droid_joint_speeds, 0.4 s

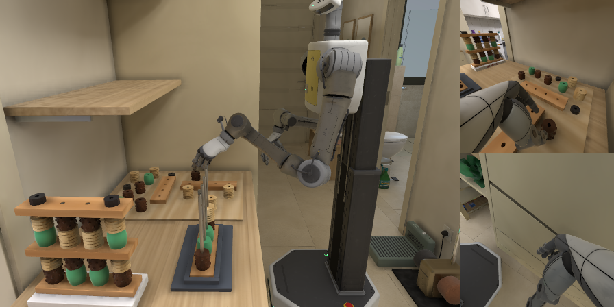R joints -34 17 -26 140 -3 -89 20, 223 -247 842, -38 0 -93, 93 2 -38, 104, tips 9 -10 133, 25 112 135, 7 113 135, -11 113 131. L joints 9 13 -29 116 -18 -85 95, 593 182 964, 41 -35 -84, -61 -79 3, 23, tips 14 -23 134, 16 -79 136, 7 -47 80, -11 -43 71. Torso joints 858. Base. Camera 446 1361 1400, 2 -95 -31, -100 -2 -1

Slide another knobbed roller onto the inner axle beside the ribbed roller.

[0.00, 0.00, 0.00, 0.00, 0.00, 0.00, 0.00, 0.00, 0.000, 0.000, 0.000, 0.000, 0.000, 0.000, 0.000, 0.000, 0.000, 0.000, 0.000, 0.000, 0.00, 0.00, 0.00, -0.03, 0.00, 0.03, 0.01, 0.76, -0.002, 0.005, 0.000, 0.000, -0.004, 0.001, 0.000, 0.000, 0.000, 0.000, 0.000, 0.000, 0.000, 0.000, 0.000, 0.000]
